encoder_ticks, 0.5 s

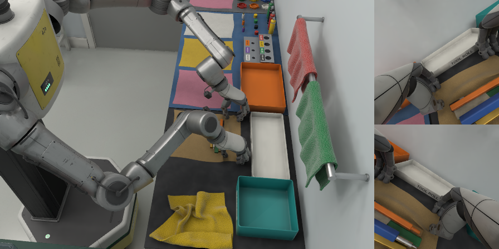R joints 41 18 -48 85 12 -74 61, 713 -46 16, 0 8 -100, 100 -4 0, 28, tips 15 29 134, 25 73 135, 6 73 134, -11 73 131. L joints 67 44 -80 77 -130 46 -116, 719 136 16, 0 -9 -100, -100 4 0, 28, tips 15 -28 134, 25 -72 136, 7 -73 135, -11 -73 131. Torso joints 703. Base. Camera 608 -766 1036, -5 64 -77, 100 7 0
2513,2249,1501,3019,2190,1201,2747,28,15,29,134,25,73,135,6,73,134,-11,73,131,2814,2547,1134,2927,568,2567,731,28,15,-28,134,25,-72,136,7,-73,135,-11,-73,131,703,0,0,2048

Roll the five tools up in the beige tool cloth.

2515,2247,1501,3010,2192,1207,2745,16,16,38,132,24,68,134,6,73,135,-11,69,131,2815,2543,1134,2915,574,2562,723,29,15,-28,134,25,-72,136,7,-75,136,-11,-73,131,703,0,0,2048
